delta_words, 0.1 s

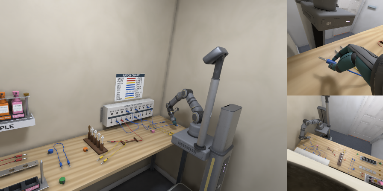R 422 709 1570, 53 85 -4, -28 13 -95, 4, tips 13 28 104, 14 50 104, 6 38 53. Base. Camera 777, 3 26 96, 99 -11 0

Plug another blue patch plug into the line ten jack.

R left 3 up 32 away 12 tipaway 8 cw 18 tipleft 4 close 4t500505499i500494499m500500500 B500500500
